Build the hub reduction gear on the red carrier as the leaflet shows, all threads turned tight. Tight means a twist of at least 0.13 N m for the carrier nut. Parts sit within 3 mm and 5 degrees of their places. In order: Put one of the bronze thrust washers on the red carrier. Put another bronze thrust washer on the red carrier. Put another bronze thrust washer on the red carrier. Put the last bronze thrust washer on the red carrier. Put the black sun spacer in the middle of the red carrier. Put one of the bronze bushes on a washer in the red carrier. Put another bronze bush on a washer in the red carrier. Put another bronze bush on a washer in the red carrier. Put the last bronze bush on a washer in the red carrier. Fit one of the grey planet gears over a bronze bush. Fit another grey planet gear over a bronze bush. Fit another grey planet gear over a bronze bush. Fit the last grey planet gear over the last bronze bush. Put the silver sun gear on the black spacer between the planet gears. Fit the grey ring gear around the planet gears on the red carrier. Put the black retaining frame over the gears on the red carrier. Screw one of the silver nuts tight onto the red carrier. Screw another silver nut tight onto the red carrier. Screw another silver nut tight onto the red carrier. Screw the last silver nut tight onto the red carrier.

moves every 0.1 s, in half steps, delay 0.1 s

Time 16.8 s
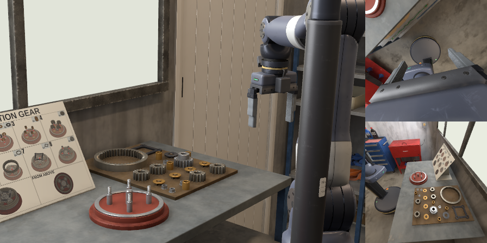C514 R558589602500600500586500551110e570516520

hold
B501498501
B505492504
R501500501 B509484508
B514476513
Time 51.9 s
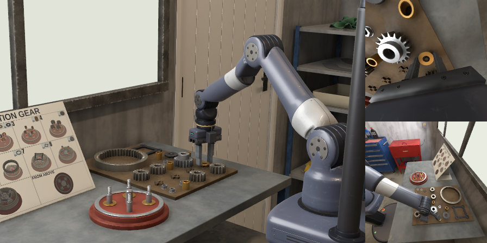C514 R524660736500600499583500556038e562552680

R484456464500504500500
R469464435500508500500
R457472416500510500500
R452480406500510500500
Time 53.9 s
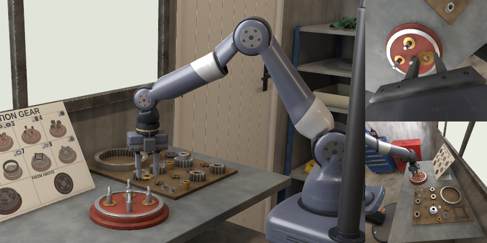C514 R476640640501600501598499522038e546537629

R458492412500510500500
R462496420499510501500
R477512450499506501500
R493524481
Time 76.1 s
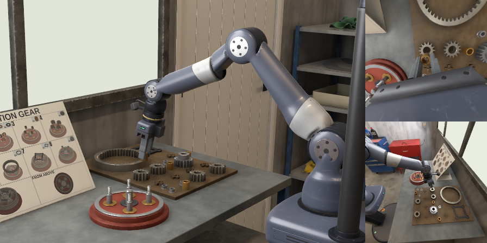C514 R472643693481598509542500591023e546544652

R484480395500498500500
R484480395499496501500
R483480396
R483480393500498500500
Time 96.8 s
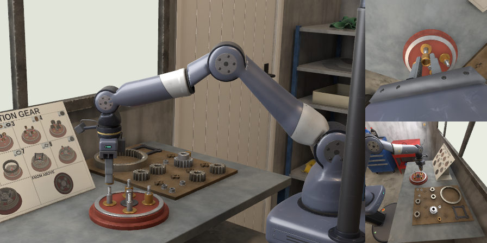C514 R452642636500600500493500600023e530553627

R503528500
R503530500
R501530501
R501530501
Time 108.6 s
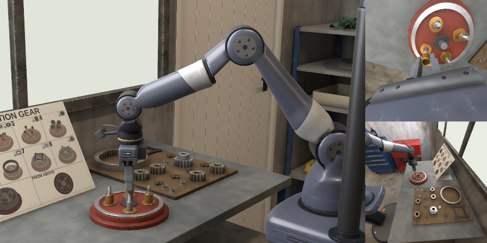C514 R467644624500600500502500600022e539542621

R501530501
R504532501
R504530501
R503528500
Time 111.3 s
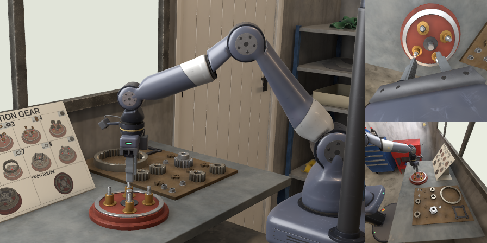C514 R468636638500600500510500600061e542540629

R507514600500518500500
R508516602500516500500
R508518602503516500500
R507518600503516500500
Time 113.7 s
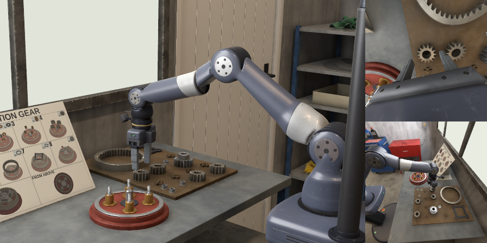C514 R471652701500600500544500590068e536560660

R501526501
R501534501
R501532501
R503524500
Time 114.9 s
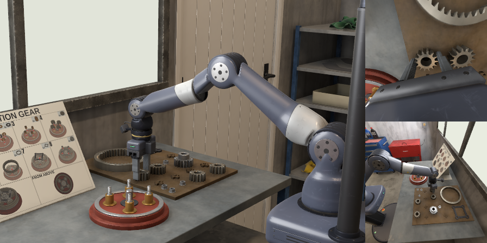C514 R470661701501600500545500589054e534564662

R503498500500500500490
R503498500500500500490
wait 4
R501480499
R501462493
R497448468501500501500
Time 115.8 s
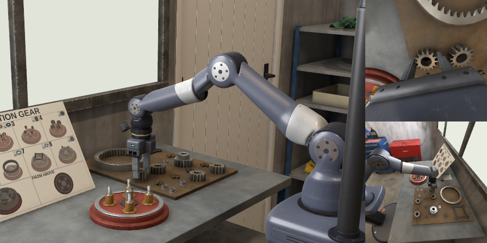C514 R470658700501600500545500589054e535563661

R495446439
R491450420
R491458408
R489462404
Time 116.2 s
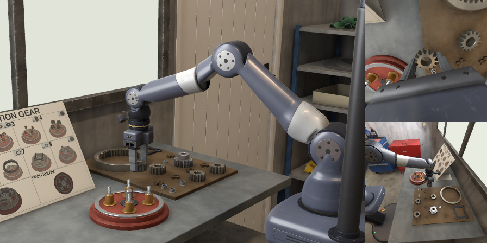C514 R468648684500600501545499589054e537553651

R491464406
R489464404
R491464406
R491468408
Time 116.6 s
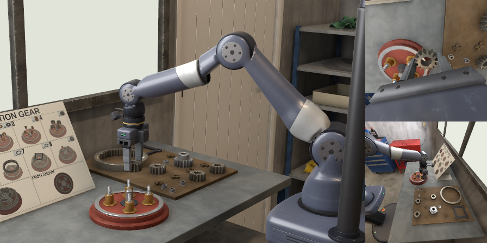C514 R466641663500600501545499589054e538546640

R493478418
R497500449
R502518480
R503516497
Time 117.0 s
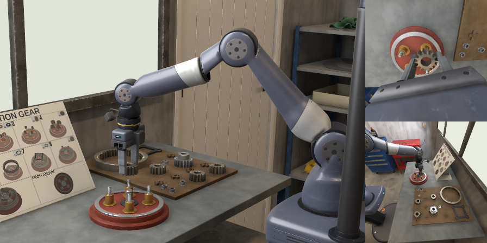C514 R464640651500600501545499589054e538545634

R501504501
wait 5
R504496501
hold
hold
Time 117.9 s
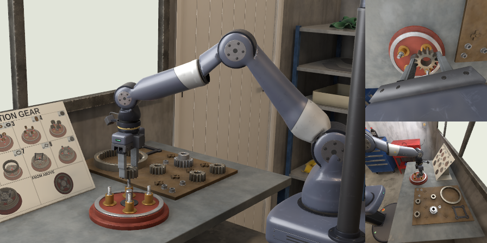C514 R464641651500600501545499589054e538545634

hold
R504508501
R504520501
R504526501
R504528501
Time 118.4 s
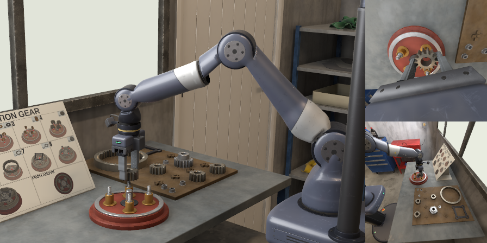C514 R465645651500600501545499589054e537547635

R504530501
R503528500499500501500
R503526500
R504528501
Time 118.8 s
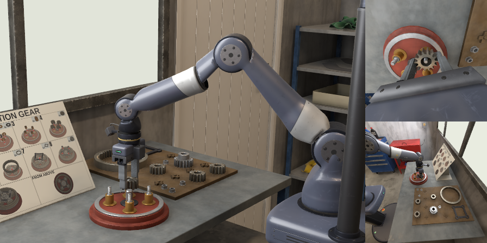C514 R465652651500600500545500589054e534549635

R504518501
R504508501
hold
hold
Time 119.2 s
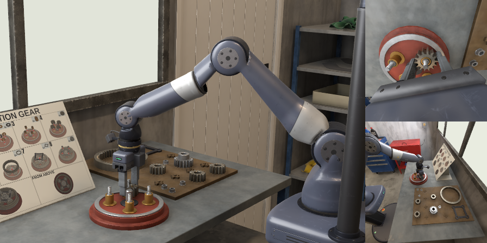C514 R465656651500600500545500589054e533550636

hold
R504498501500500500510
R504498501500500500509
hold
hold
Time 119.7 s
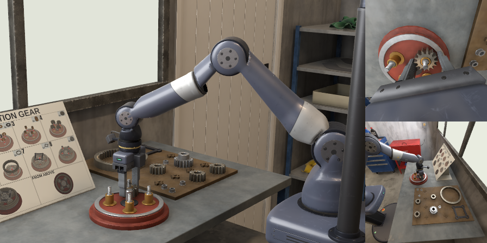C514 R465656651500600500545500589063e533550636

hold
hold
R501480501
R503458503
R507434517
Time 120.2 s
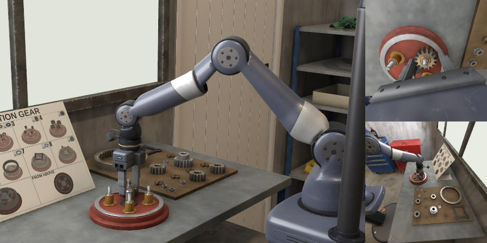C514 R465651652500600500545500589063e535549635

R513424533500500500506
R520440561
R526468582
R529494593
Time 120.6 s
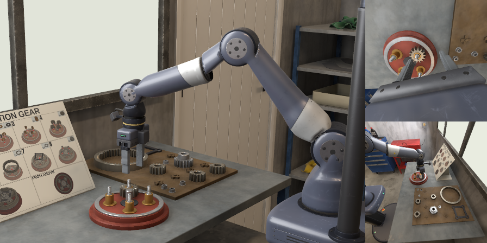C514 R468640664500600500545500589069e540544640

R531508595
R531514595501500499500
R529514596
R529512593
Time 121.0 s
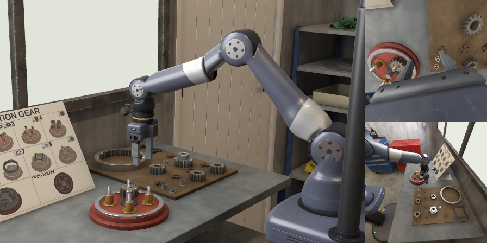C514 R474642685500600500545500589069e542547651

R529512593
R531514595
R531516595
R528518589
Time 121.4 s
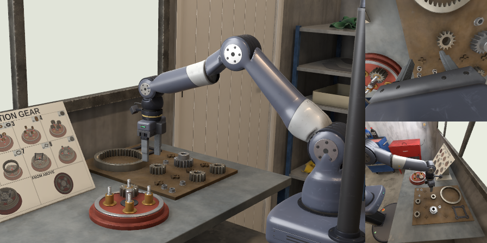C514 R480646706501600500545500589069e543553662

R523522577
R517526544
R508526515
R501516501
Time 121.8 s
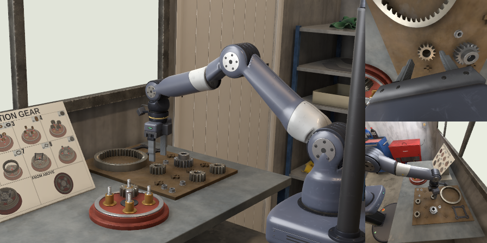C514 R484651717500600500545500589069e543558668

R501506499500498500500
hold
hold
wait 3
R499498499
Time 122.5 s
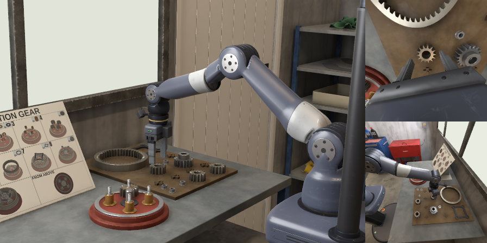C514 R484652717501600500544500590069e543559668

hold
hold
hold
R503512500
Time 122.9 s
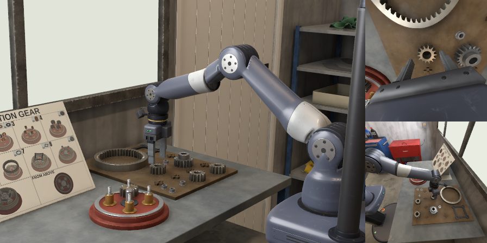C514 R483652717501600500544500590069e543559668

R504526501500502500500
R503534500
R503532500
R501524499
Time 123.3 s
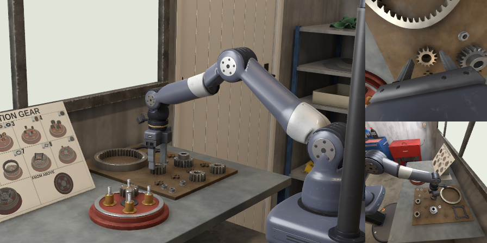C514 R483659717501600500545500589069e541562669

R503514500
R503508500
hold
hold
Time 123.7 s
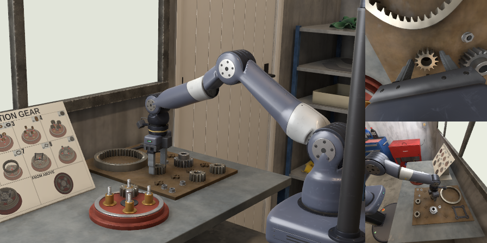C514 R483661717501600500545500589069e541563670

R501498499501500501460
R501498499500500500460
R501498499500500500460
R501498499500500500460
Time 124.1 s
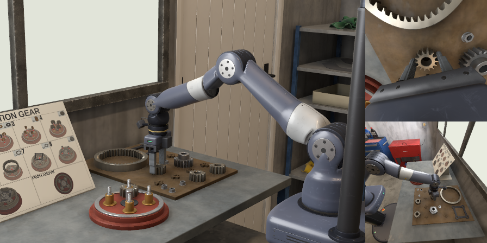C514 R483661717501600500545500589054e541563670

R501498499500500500490
R501498501500500500490
R501498501500500500490
hold
hold
R501498499
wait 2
R503480497
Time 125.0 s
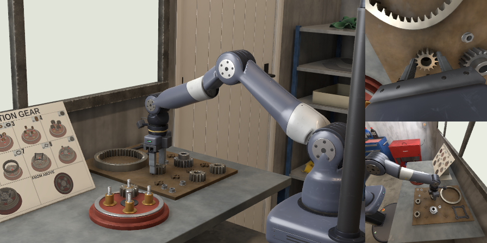C514 R483661717501600500545500589054e541563670

R501460490
R499450462
R499452429
R496460408
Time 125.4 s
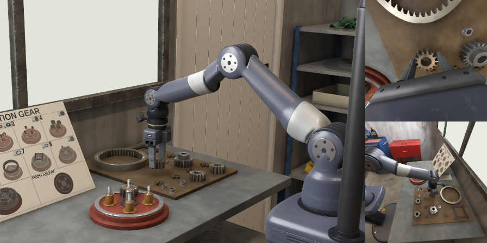C514 R483653708501600500545499589054e543555664

R496468400
R497474398
R499474397
R497472395
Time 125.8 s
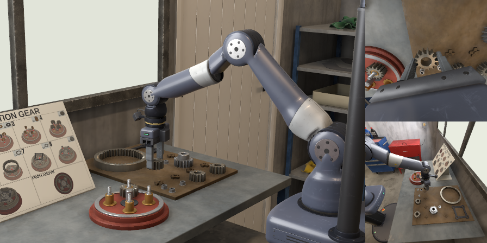C514 R482647686501600500545499589054e545545651

R497472395
R497474395
R497474398499498501500
R496474397
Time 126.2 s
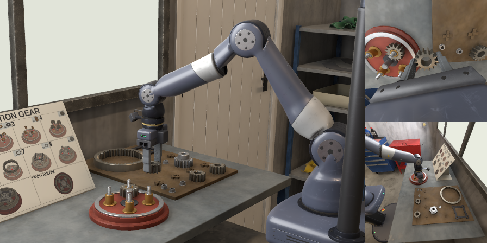C514 R481642663500600500544499590054e547538639

R499474397
R499478400500500500500
R499484408
R498504442
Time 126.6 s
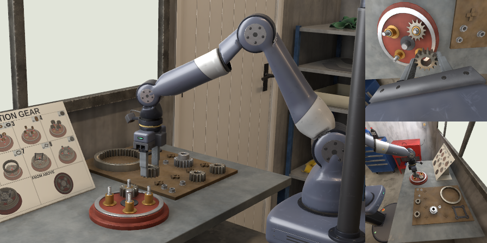C514 R480638641500600501544499590054e550534629

R502520477
R503518497
hold
R501498501
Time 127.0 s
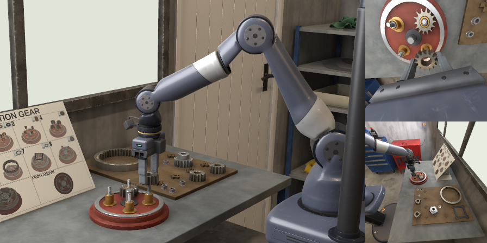C514 R480641638500600500544500590054e548535628

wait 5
R504496501
hold
hold
hold
R503510503
R506522503
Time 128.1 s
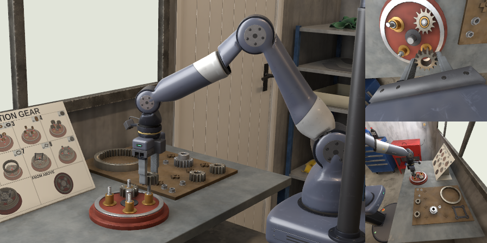C514 R480641639500600500544500590054e548535628

R504528501
R504528501
R503528500
R503528500
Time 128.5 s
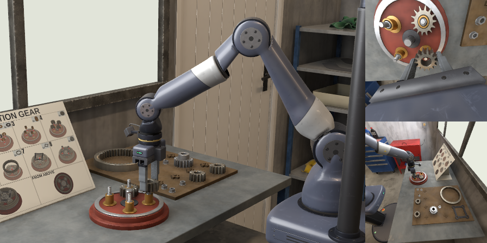C514 R480648639500600500544499590054e545538629

R501528501
R503526503
R504518501
R504508501
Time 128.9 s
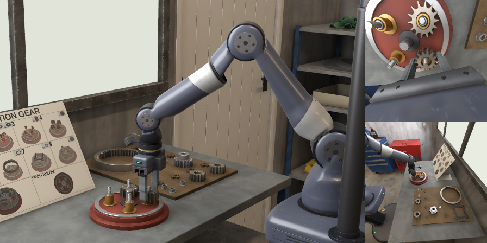C514 R480655639500600500544500590054e542540629

R504502501
hold
hold
R504500501500500500510
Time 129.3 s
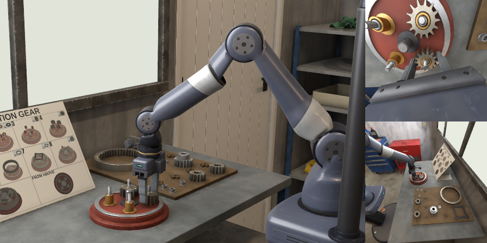C514 R480656639500600500544500590054e542540629

R504500501500500500509
hold
hold
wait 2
R501476501
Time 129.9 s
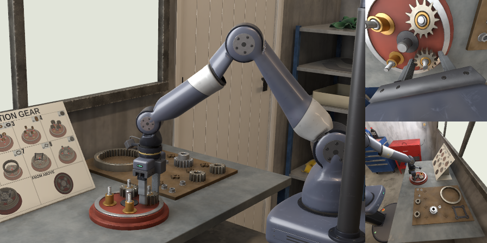C514 R480656639500600500544500590063e542540629

R504454504500502500500
R512432516
R523422534500504500506
R537440560500508500500
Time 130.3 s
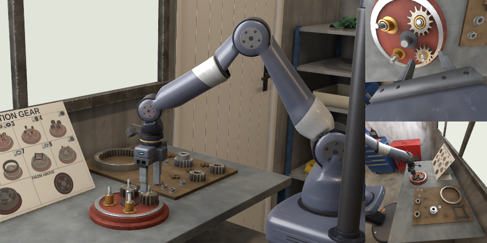C514 R482643643500600500546500589068e549534630

R548474578500510500500
R555498589500512500500
R555508589500512500500
R555514592500512500500
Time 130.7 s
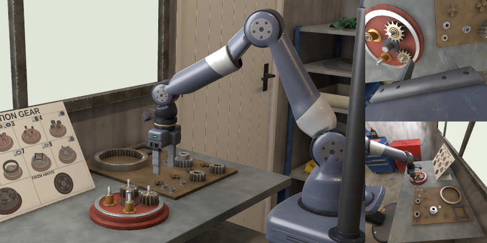C514 R493641661500600500553500585069e556531637

R555514592500512500500
R555514589501512499500
R556514588501512499500
R555512589500512500500
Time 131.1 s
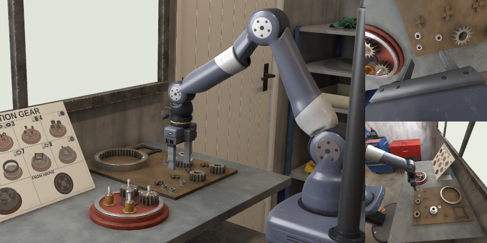C514 R505644680500600500561500580069e560531646

R556514590500512500500
R551518584501512499500
R545522573501510499500
R528526544501506501500
